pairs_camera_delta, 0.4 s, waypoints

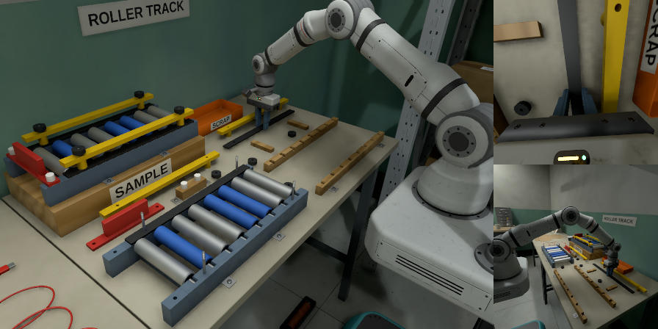R 55 -143 1387, -3 85 52, -78 -34 52, 23. Base. Camera 622, 2 -85 -52

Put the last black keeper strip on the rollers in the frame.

position x=-1 y=-57 z=-87 rotation rx=+0.1 ry=+0.0 rz=+0.1 grip=-9 | base forward=+0 left=+0 turn_left=+0.0
